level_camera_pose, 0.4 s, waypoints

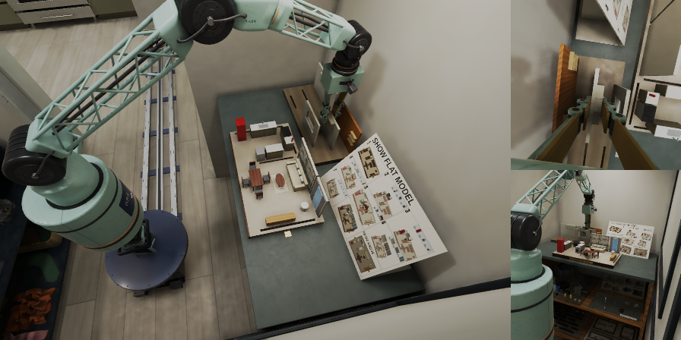R 306 786 768, 2 100 1, -98 2 -22, 23. Base. Camera 949, -1 84 54, 100 1 0
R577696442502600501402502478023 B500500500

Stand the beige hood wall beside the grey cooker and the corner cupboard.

R571659441502600501402502478014
